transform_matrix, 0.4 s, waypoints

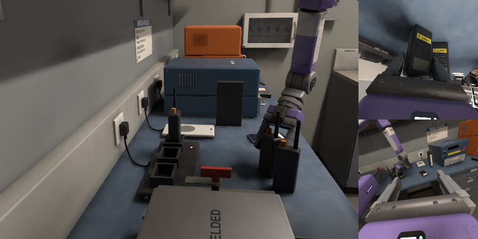R 407 -74 276, 17 98 -7, 98 -17 -5, 94. L 231 464 87, -50 41 -77, -64 -77 1, 68. Camera -557 631 446, 94 11 -33, 11 -99 -1
right matrix: 0.061 0.984 0.168 0.407 0.060 -0.172 0.983 -0.074 0.996 -0.049 -0.070 0.276; gripper: 0.094
left matrix: 0.586 -0.639 -0.498 0.231 -0.492 -0.769 0.408 0.464 -0.644 0.006 -0.765 0.087; gripper: 0.068

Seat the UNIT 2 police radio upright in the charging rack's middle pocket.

right matrix: 0.061 0.984 0.168 0.407 0.060 -0.172 0.983 -0.074 0.996 -0.050 -0.070 0.276
left matrix: 0.582 -0.645 -0.494 0.234 -0.497 -0.764 0.412 0.470 -0.643 0.005 -0.765 0.094; gripper: 0.044
